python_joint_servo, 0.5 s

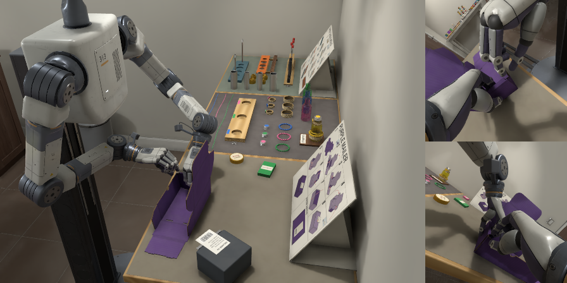R joints -19 6 -70 98 -91 -71 90, 268 69 904, 61 -1 -79, 79 -2 61, 4, tips 15 34 125, 21 60 126, 5 46 100, -11 44 95, -22 42 85. L joints 17 36 -54 105 65 -63 -58, 337 74 857, 1 1 -100, 19 98 1, 3, tips 16 -39 123, 21 -58 125, 4 -57 122, -12 -57 120, -27 -61 109. Torso joints 861. Base. Camera 675 -1061 1765, -19 83 -53, 98 20 -3
right.servo_j([-0.336, 0.106, -1.219, 1.711, -1.593, -1.245, 1.564])
right.gripper.move(0.004)
right.move_thumb(0.015, 0.034, 0.125)
right.move_index(0.021, 0.060, 0.126)
right.move_middle(0.005, 0.046, 0.100)
right.move_ring(-0.011, 0.044, 0.095)
right.move_little(-0.022, 0.042, 0.085)
left.servo_j([0.295, 0.636, -0.937, 1.833, 1.140, -1.103, -1.014])
left.gripper.move(0.003)
left.move_thumb(0.016, -0.039, 0.123)
left.move_index(0.021, -0.058, 0.125)
left.move_middle(0.004, -0.057, 0.122)
left.move_ring(-0.012, -0.057, 0.120)
left.move_little(-0.027, -0.061, 0.109)
torso.move(0.861)
base.move(0.000, 0.000, 0.000)

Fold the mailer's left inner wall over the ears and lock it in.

right.servo_j([-0.310, 0.102, -1.200, 1.697, -1.579, -1.228, 1.570])
right.move_thumb(0.015, 0.034, 0.124)
right.move_index(0.021, 0.059, 0.125)
right.move_middle(0.005, 0.047, 0.106)
right.move_ring(-0.011, 0.045, 0.102)
right.move_little(-0.024, 0.044, 0.091)
left.servo_j([0.292, 0.637, -0.937, 1.827, 1.144, -1.100, -1.021])
left.gripper.move(0.000)
left.move_thumb(0.016, -0.059, 0.115)
left.move_index(0.020, -0.045, 0.120)
left.move_middle(0.004, -0.048, 0.118)
left.move_ring(-0.012, -0.055, 0.120)
left.move_little(-0.027, -0.060, 0.109)
